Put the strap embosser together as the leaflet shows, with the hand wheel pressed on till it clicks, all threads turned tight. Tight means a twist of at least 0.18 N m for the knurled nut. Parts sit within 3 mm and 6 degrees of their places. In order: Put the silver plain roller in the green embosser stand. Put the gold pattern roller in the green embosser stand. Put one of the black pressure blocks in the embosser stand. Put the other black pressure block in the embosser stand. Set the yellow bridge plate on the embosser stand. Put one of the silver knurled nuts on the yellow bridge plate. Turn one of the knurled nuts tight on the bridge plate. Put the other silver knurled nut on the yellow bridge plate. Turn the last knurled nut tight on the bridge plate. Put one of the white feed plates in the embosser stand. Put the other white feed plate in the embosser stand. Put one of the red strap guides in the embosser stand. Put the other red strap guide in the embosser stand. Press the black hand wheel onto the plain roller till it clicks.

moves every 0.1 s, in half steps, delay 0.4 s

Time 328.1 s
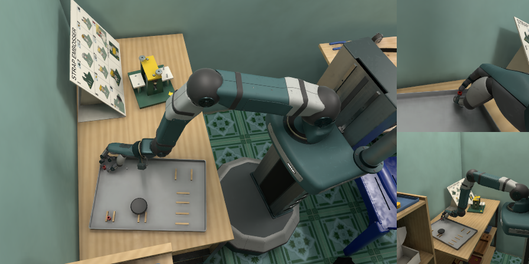C560 R431765355446573458419470551005t516532624i516562626m507543574e512654366

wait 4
R501500497i499499499
R505500496500500500500
R507500495
R507500495i499500500
R507500495500500500500
R506500498i500501501
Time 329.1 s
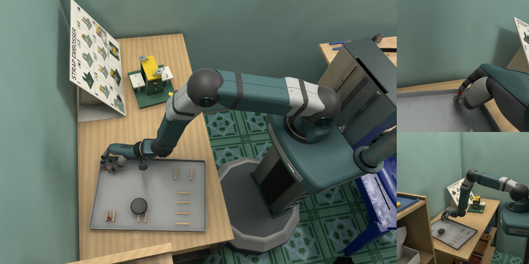C560 R432765354446573457419470551005t516532624i515562625m507543574e513654366

R504494499499500498500
R501490502499502496500t500497500i500503500
R501488508491506488500
R503488514487510481500
R504490516483512477500
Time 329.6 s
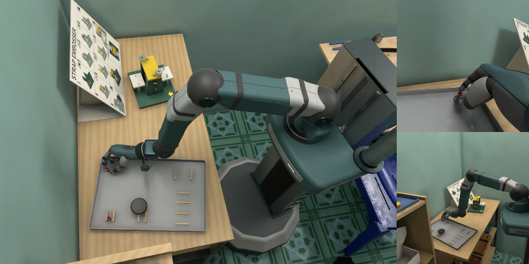C560 R434765353447573457419470551005t516532624i515562625m507543574e513654365

R502492516482514475500
R501494515485514478500
R500494513489510483500
R501496508
hold
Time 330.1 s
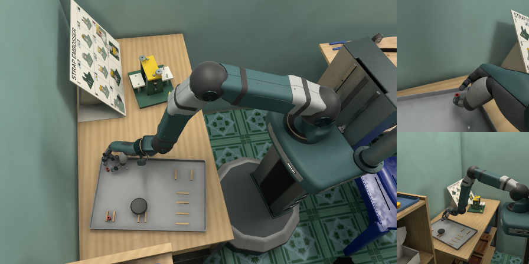C560 R434763355453575454420485557009t515529624i515564625m507543574e514647367

hold
hold
hold
hold
hold
R496502495
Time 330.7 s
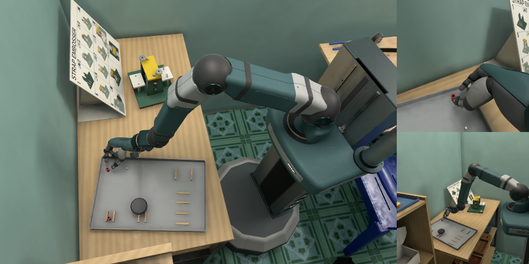C560 R435762358458576451423499564010t515529624i515564625m507543574e516643368

R491506488499498498500
R490514485
R490522485500498500500
R492522490500498500500
R498518494
R499508498
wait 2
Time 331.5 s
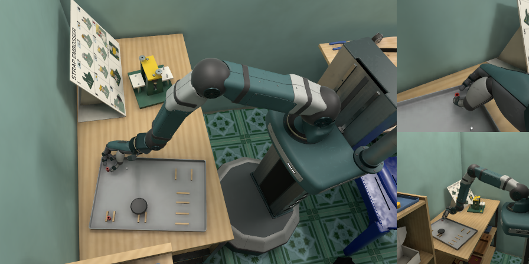C560 R433764355460576450422500563010t515529624i515564625m507543574e515646366

Rt500504500i500496500
hold
Ri500496500
Rt499503500i500495500
Rt499503500
Rt500503500i501495500
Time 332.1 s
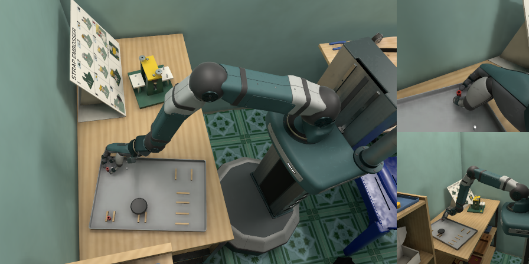C560 R433767354460577450422500562007t516531624i515563625m507543574e514648366

Rt501500500i500499500
Rt501504499i501495498m500500499
Rt500506498i501494497m500500497
Rt500507498i501493498
Rm500500497
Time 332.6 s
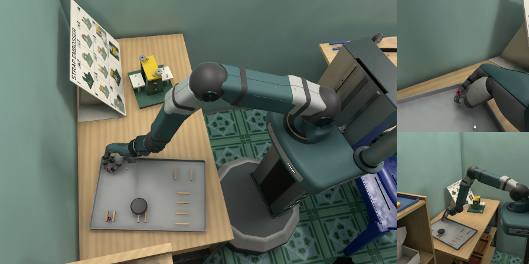C560 R433767354460577450422500562002t515534624i516558626m507543574e514648366

Rm500500497
Rm500500497
Rm500500497
R500494500
R501486502m500500497
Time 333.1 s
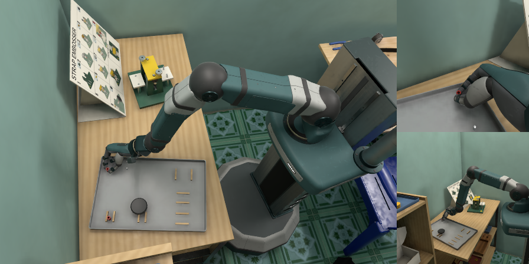C560 R433767354460577450422500562001t515534624i516557625m507544571e514648366

R505474507
R509466518500502500500
R520466542500508500500m500501498
R532470565500512500500
R545476581500516500500
R552480589500518500500
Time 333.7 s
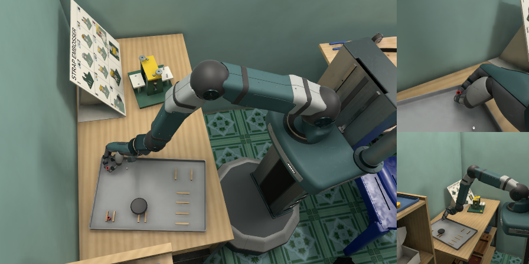C560 R433764355460577450422500563001t515534624i516556625m507544566e515646366

R557480592500518500500
R561480590500518500500
R565482589500518500500
R567482588500520500500
R567482588500520500500
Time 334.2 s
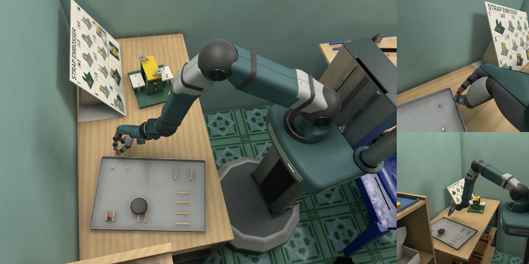C560 R442757372455576454429500571001t515534624i516556625m507545565e519636375

R567480588499520498500
R569482588499522498500
R569482588500522500500
R567482588500522500500
R567480588500524500500
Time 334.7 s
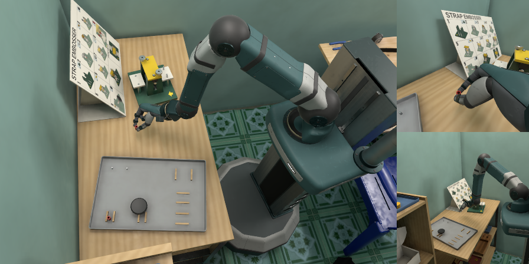C560 R459752395447576463443500582001t515534624i516556625m507545564e525628387

R567480588500524500500
R563482590502524499500
R549482593502522499500
R531482595500522500500
R508482602500518500500
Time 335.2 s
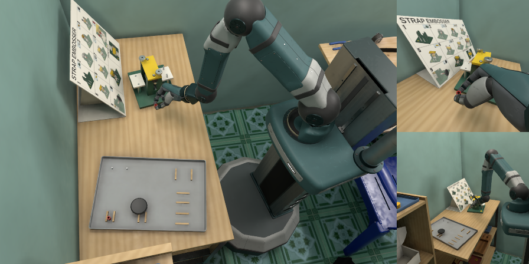C560 R476746417441576474460501592001t515534624i516556625m507545564e534622399

R491484602500516500500
R486492588500512500500
R488502566500508500500
R493510539502504499500
R498512518
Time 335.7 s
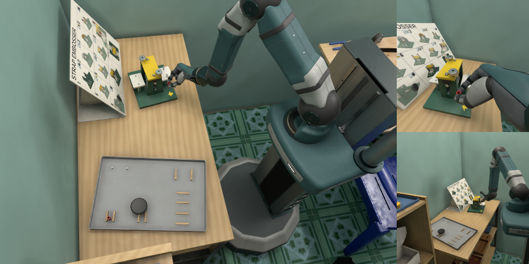C560 R485742441437576486479500598001t515534624i516556625m507545564e543618409

R502508506
hold
hold
hold
hold
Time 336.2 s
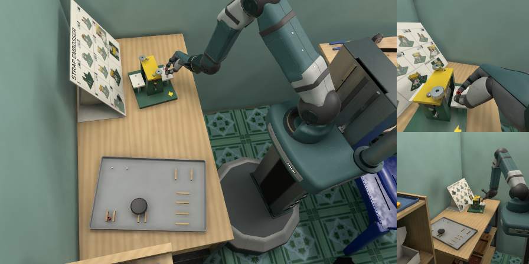C560 R482742456436577490485500599001t515534624i516556625m507545564e544621414

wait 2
R500506500
R500514500
R500522500
R500526500
R500524500
R500518500
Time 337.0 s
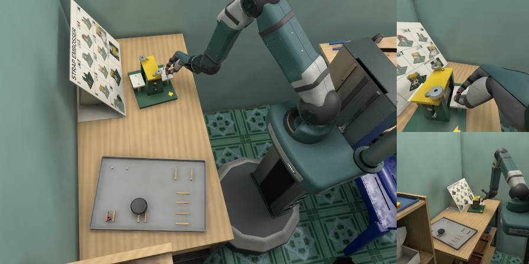C560 R483743456436577491485500599001t515534624i516556625m507545564e544622414

R500508500
hold
hold
hold
hold
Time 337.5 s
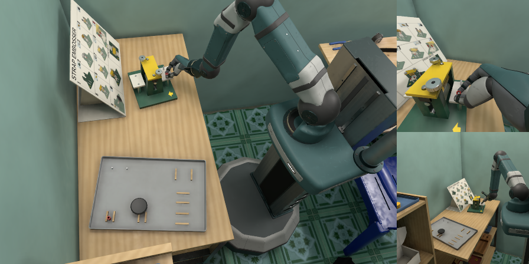C560 R483749456436577491485500599001t515534624i516556625m507545564e542626416

R500500500
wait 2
Rt500503499i500497499
Rt501500500i500499500
Rt500498500i500502500
Rt500496500i500504500
Rt499494500i499508500m500500502
Rt500495500i499507500m500499505
Rt500498500m500500504
Rm499499506
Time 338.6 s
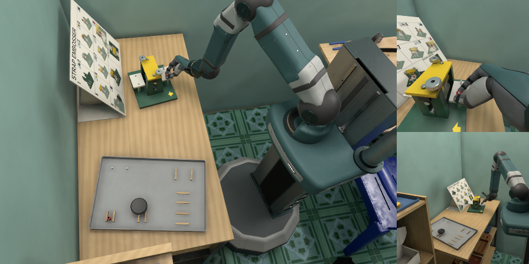C560 R483749456436577491485500599003t516533624i516557626m507545564e542627416

Rt500501500m499499505
hold
Rm500500502
hold
Rm500501501
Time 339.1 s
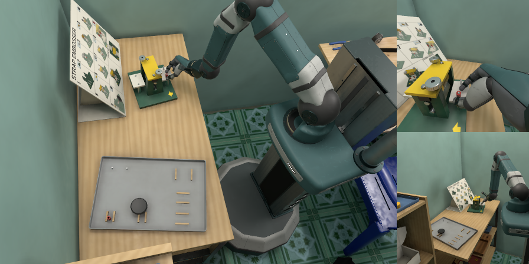C560 R483749456436577491485500599012t515528624i515565626m507544569e542627416

R500496500
R500490500
R502482493
R506474481499496498500
R510476458502492495500i500499500
R516488428504484492500
R520502405505480492500
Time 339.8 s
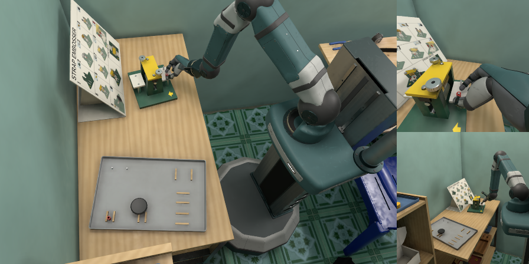C560 R483748456436577491485500599011t515529624i515565626m506544574e542626416

R521508394505476492500
R510510390505472490500
R489508391505468490500
R471510391505466492500
R456510393507464491500
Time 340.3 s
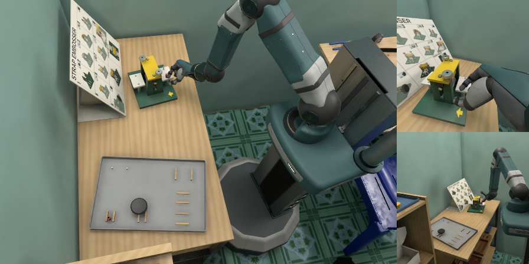C560 R486744442441580487476498597011t515529624i515565626m506544574e543619410

R449510391507462491500
R446508390507462491500
R446510390508462493500
R446510390508464493500
R446510390506464493500
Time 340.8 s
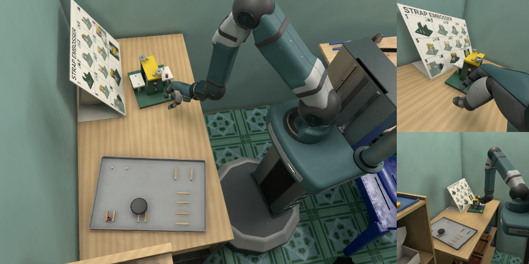C560 R484747415454585477449496586010t515529624i515565626m506544574e537618398

R446508390509464495500
R448508389509464495500
R448510387509464495500
R448510387509466495500
R448510389509466495500
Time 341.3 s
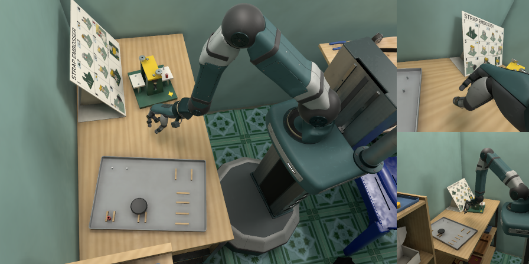C560 R471750387469590470424495565010t515529624i515565626m506544574e530620383

R448508389509468497500
R448508389509468497500
R450510388509470497500
R454510387510470498500
R460510387510470498500
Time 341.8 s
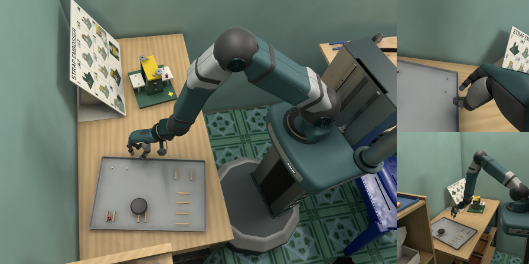C560 R458753360483594471407495537010t515529624i515565626m506544574e526623368

R464510385510470498500
R468512390508472499500
R472516402508476499500
R479518427506482500500
R488516455503490501500
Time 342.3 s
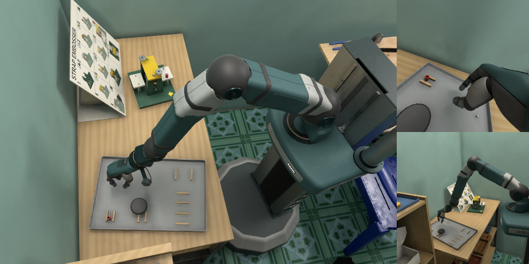C560 R446756332494597476401496509010t515529624i515565626m506544574e523631354

R495512481501496502500
R499506492
R501502497500500500500
hold
hold
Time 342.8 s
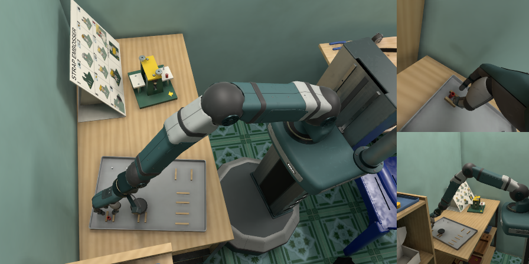C560 R440760311499598482401497490010t515529624i515565626m506544574e521640344

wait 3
R499508498
R498516494500498500500
R498522494
R499522498
R500514500
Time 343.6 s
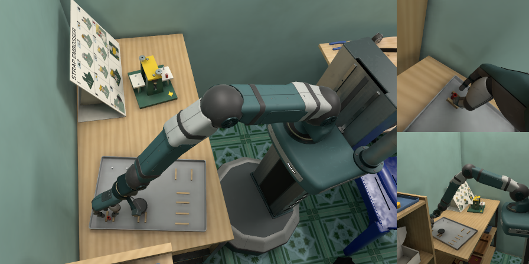C560 R440761310499598482401497489010t515529624i515565626m506544574e521641343

hold
hold
Rt500505500i500494500
hold
Ri501494500
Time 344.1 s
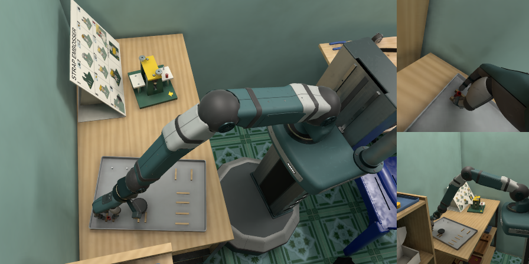C560 R440765309499598482401497489010t515529624i515565626m506544574e519645343

R498500501t500499500i501494500
Ri501494500
Ri501493500
Rt500506499i500496498
Rt501510498i501494497m500500497
hold
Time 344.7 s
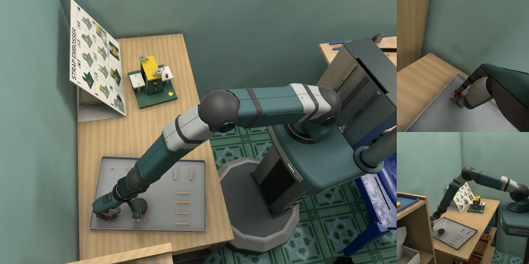C560 R440765309499598482401497489006t515530625i516558626m506544574e519645343

Rt500510498i501495498m500500497
Rt500508498m500500497
Ri501494498m500500497
Rm500500497
hold
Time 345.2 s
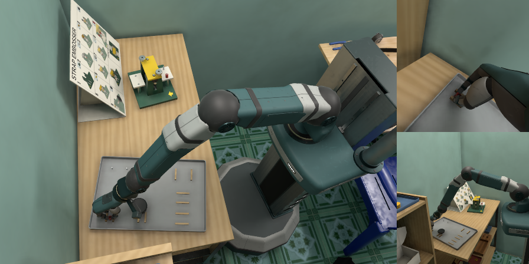C560 R440765309499598482401497489002t515531625i517554625m506544572e519645343

R500498500m500500497
R500496500
R500494500
R498494501
R500496500
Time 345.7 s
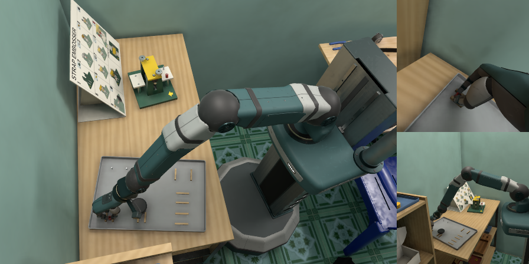C560 R440765309499598482401497489002t515532625i517554625m506544568e519645343

hold
hold
hold
Rm500500499
hold
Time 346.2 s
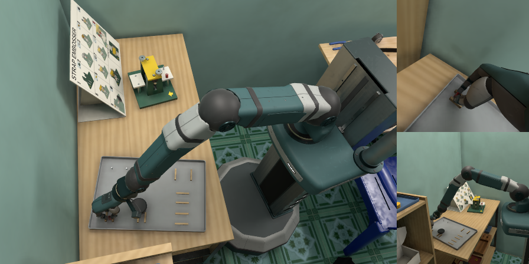C560 R440764309499598482401497489002t515532624i517554625m506544566e520644343

hold
R500492500
R500484504
R503476514500502500500
R507472530500504500500
R514472556500508500500
R520478582500512500500
R525482602501516497500t502508498i501495498
R527484607501518497500
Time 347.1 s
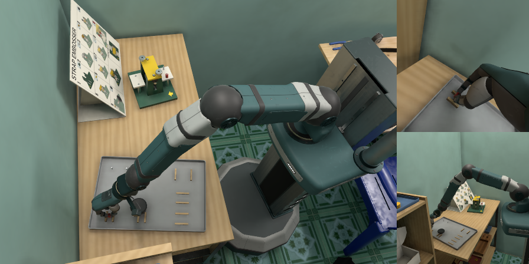C560 R440761311499598482401497490002t515532624i517554625m506544565e520642343

R529480607501518497500
R531478606501518497500
R535474606501518497500
R539472605501518497500
R539472605501520497500
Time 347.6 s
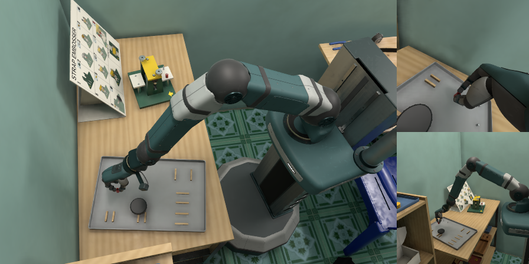C560 R446755333497598483400497502002t516533624i517555625m506544565e523631353

R539472605501520497500
R540472607501520497500
R540470607501522497500
R539470605501522497500
R539472605501522497500
